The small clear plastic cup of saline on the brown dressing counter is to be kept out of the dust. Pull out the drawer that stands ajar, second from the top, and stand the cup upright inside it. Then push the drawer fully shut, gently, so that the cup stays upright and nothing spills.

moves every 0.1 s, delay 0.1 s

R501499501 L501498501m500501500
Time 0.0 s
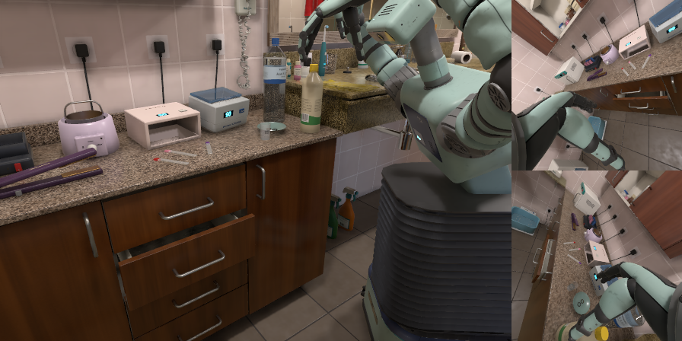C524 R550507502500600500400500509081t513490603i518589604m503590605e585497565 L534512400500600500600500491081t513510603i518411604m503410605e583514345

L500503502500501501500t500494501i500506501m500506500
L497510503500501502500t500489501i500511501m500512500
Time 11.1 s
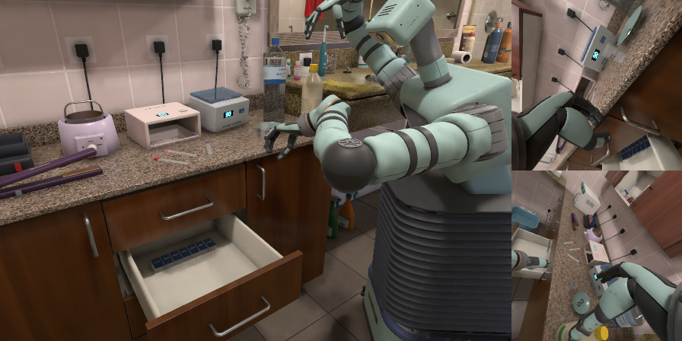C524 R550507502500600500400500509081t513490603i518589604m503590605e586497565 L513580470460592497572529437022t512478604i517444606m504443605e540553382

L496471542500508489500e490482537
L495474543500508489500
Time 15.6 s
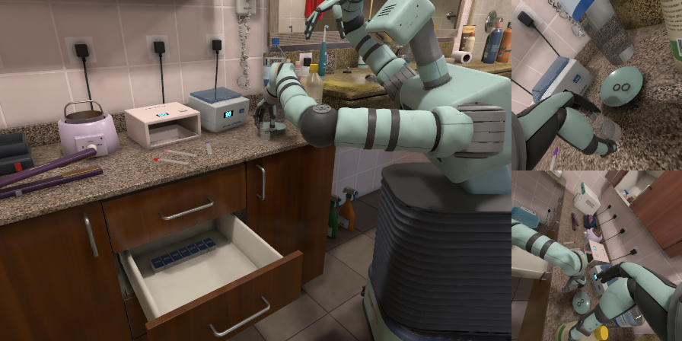C524 R550507502500600500400500509081t513490603i518589604m503590605e586497565 L508578511500600500557500418046t513490605i517430606m504434605e537550421

Lt500496500i500504500m500505500
Lt500496500i500504500m500505500
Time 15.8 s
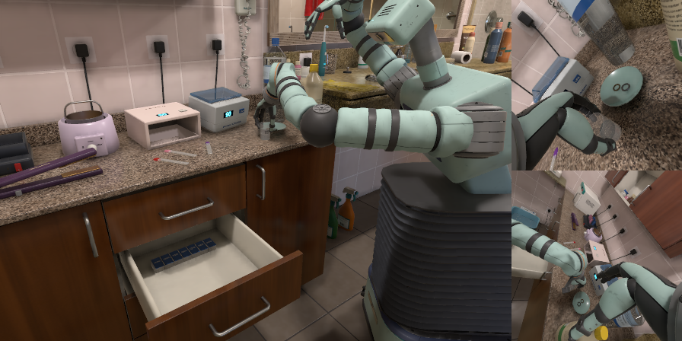C524 R550507502500600500400500509081t513490603i518589604m503590605e586497565 L508578511500600500557500418040t513488605i517433606m504437605e537550421

Lt500496500i500505500m500505500
Lt500496500i500505500m499505500
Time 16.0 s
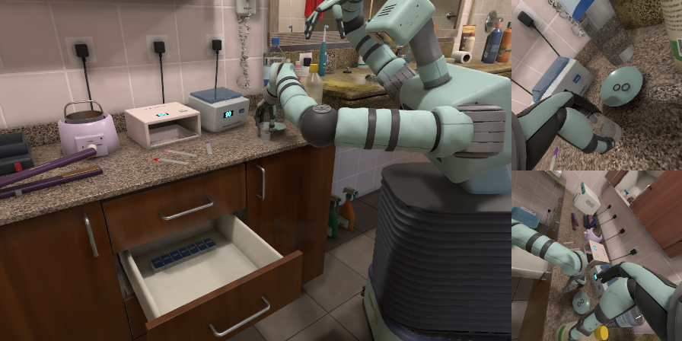C524 R550507502500600500400500509081t513490603i518589604m503590605e586497565 L508578511500600500557500418035t513486605i517436606m504440605e537550421

Lt500495500i500506500m499505500
Lt499500500i500507500m500500499
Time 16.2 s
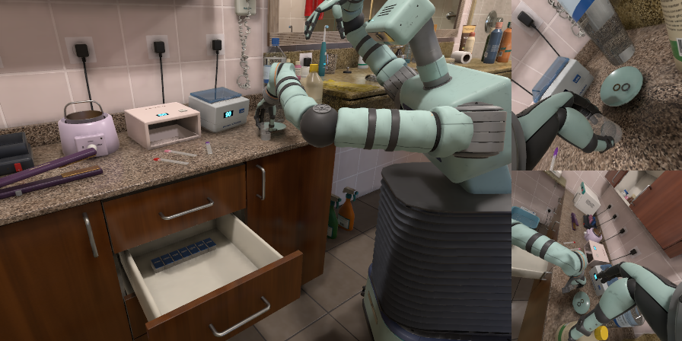C524 R550507502500600500400500509081t513490603i518589604m503590605e586497565 L508578511500600500557500418033t513485605i517438606m503441606e537550421

Li500507500
Li500507499
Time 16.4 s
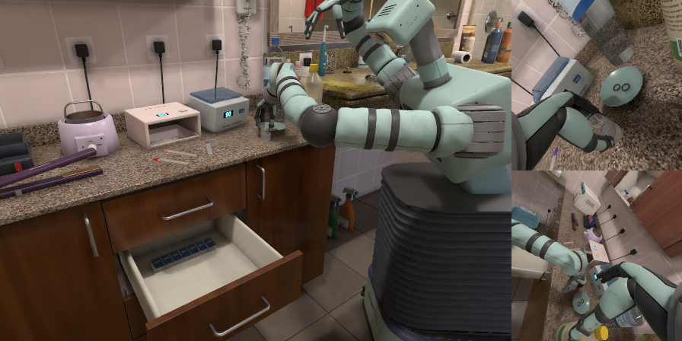C524 R550507502500600500400500509081t513490603i518589604m503590605e586497565 L508578511500600500557500418032t512486605i517442606m504441605e537550421

Lt501493499i500503499m500502500
Lt501489499i500503499m500503500
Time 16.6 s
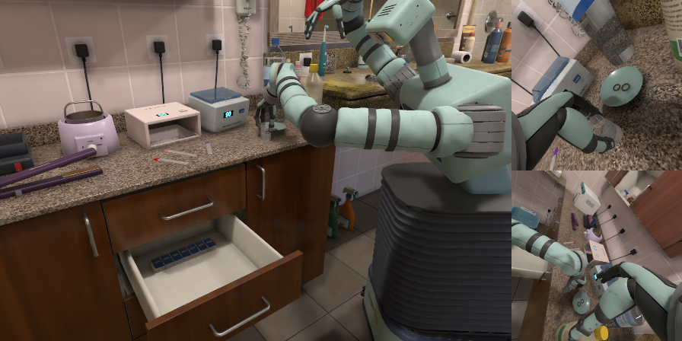C524 R550507502500600500400500509081t513490603i518589604m503590605e586497565 L508578511500600500557500418032t512487605i518443606m504441605e537550421

Lt501492499i500501499
Lt501494499i500503499
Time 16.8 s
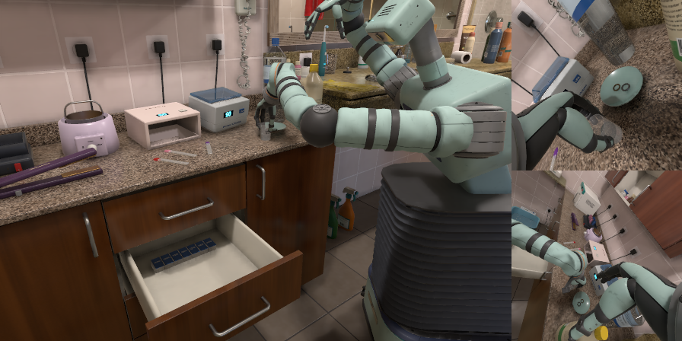C524 R550507502500600500400500509081t513490603i518589604m503590605e586497565 L508578511500600500557500418030t513484605i518442606m503441605e537550421

hold
Li500504499
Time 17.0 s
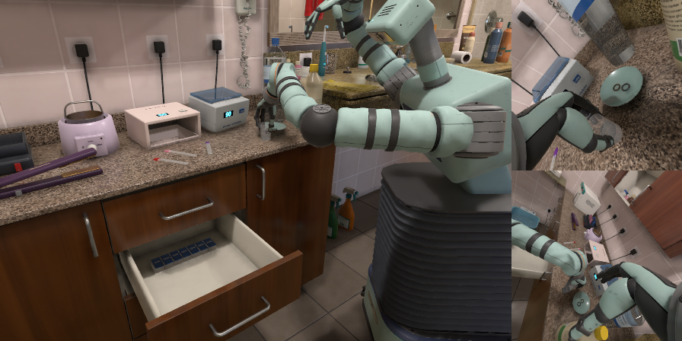C524 R550507502500600500400500509081t513490603i518589604m503590605e586497565 L508578511500600500557500418030t513485605i518442605m503441605e537550421

hold
Lt500494499
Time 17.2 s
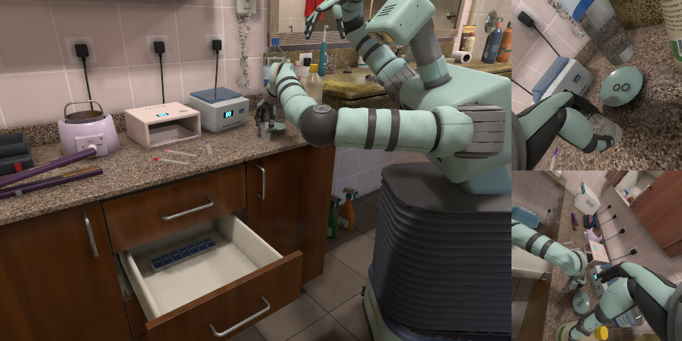C524 R550507502500600500400500509081t513490603i518589604m503590605e586497565 L508578511500600500557500418030t513485605i518442605m504441605e537550421

L501497499t500493499
L501492499
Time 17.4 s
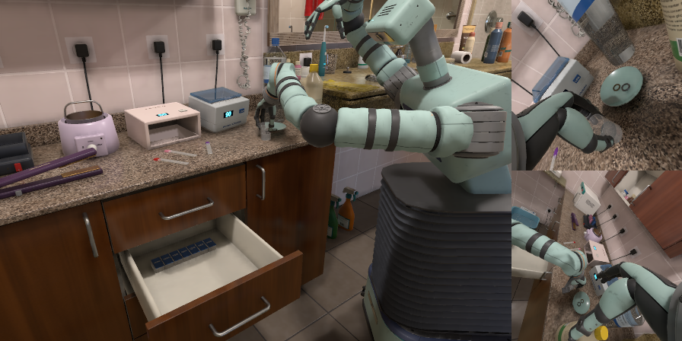C524 R550507502500600500400500509081t513490603i518589604m503590605e586497565 L508577511500600500557500418030t513485605i518442605m504441605e537550421

L501486498
L501481491500499500500t501493499m500503499
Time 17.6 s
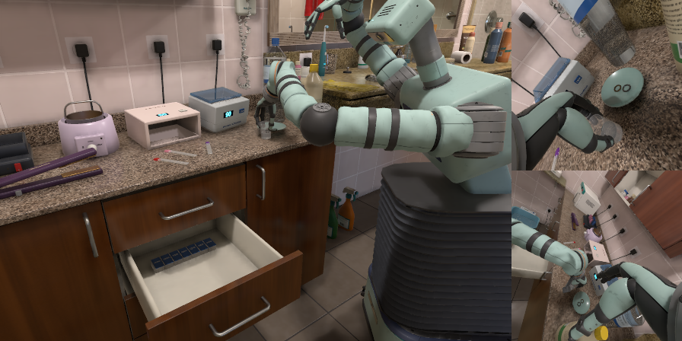C524 R550507502500600500400500509081t513490603i518589604m503590605e586497565 L508574510500600500557500418030t513485605i518442605m504441605e537548421

L500479483500497500500
L499485470500494500500
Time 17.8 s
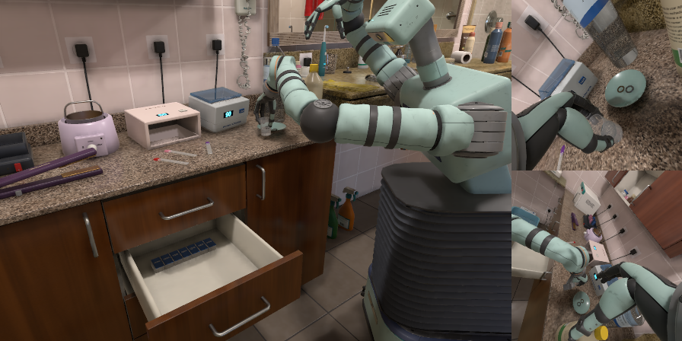C524 R550507502500600500400500509081t513490603i518589604m503590605e586497565 L508571507500600500559500419030t513485605i518442605m503442605e536546418

L498492459500492500500t500492499i500504499
L498497454500492499500
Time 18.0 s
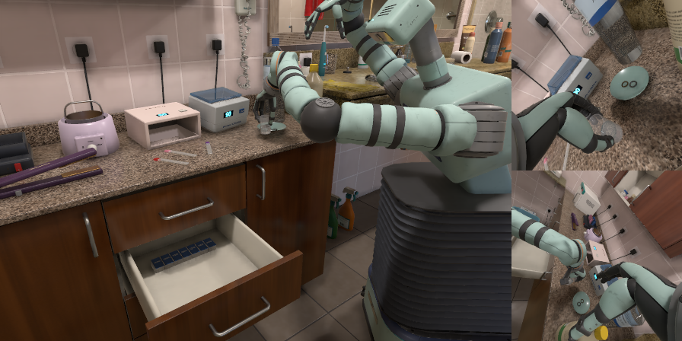C524 R550507502500600500400500509081t513490603i518589604m503590605e586497565 L507569496500600500565500424030t513484605i518442605m503442605e536545410

L497500452500491499500i500505499
L497502452500490500500
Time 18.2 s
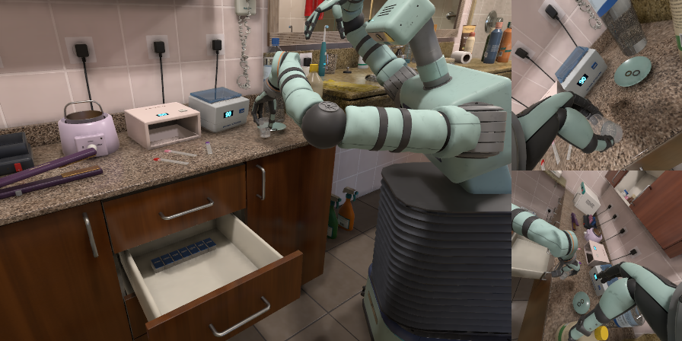C524 R550507502500600500400500509081t513490603i518589604m503590605e586497565 L506570485500600501570501429030t513484605i518442605m503442605e536545400

L497505453499490500500
L495510455499490499500
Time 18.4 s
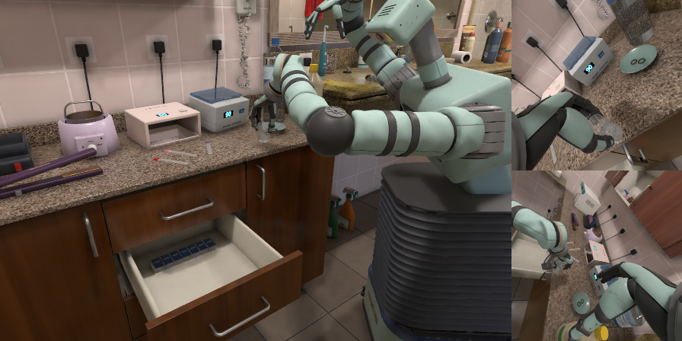C524 R550507502500600500400500509081t513490603i518589604m503590605e586497565 L505571478500600501574501433030t513484605i518442605m503442605e537545391

L493515457499490499500
L491521460499490500500
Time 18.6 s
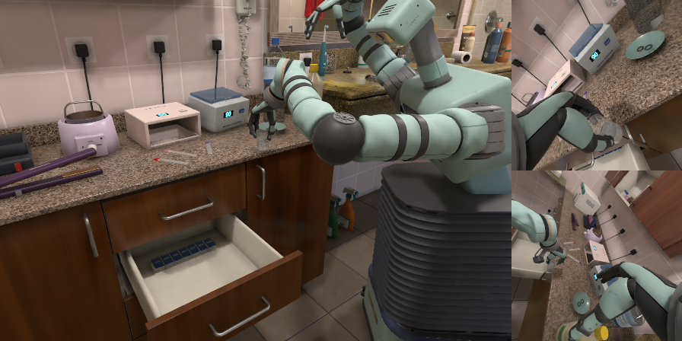C524 R550507502500600500400500509081t513490603i518589604m503590605e586497565 L503574468500600500579500439030t513484605i518442605m503442605e539547383

L489526463500490500500
L487529467500490500500
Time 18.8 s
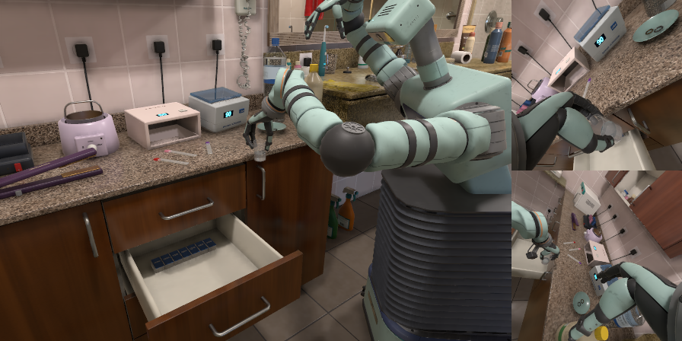C524 R550507502500600500400500509081t513490603i518589604m503590605e586497565 L501580460500600501584500445030t513484605i518442605m503442605e542550376

L486531470499490500500
L485533473499491500500
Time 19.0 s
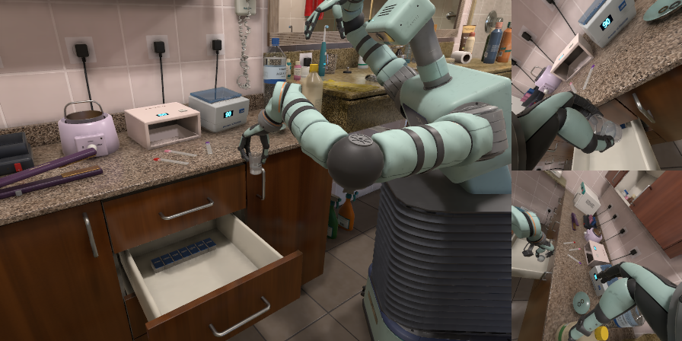C524 R550507502500600500400500509081t513490603i518589604m503590605e586497565 L496590452500600500588500453030t513484605i518442605m503442605e544554372

L484534475500491500500
L484535476500491500500
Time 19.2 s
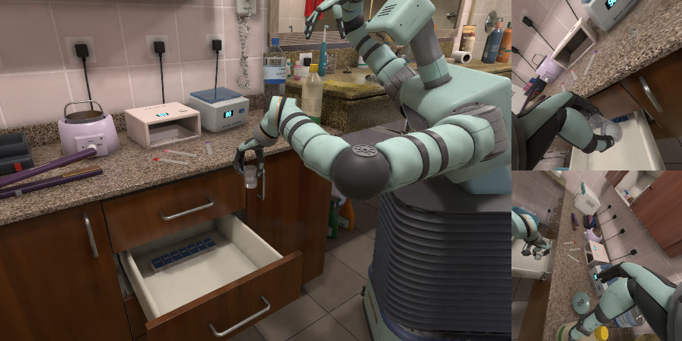C524 R550507502500600500400500509081t513490603i518589604m503590605e586497565 L494596448500600500591500458030t513484605i518442605m503442605e546558369

L483535478500491500500
L483535479500492500500
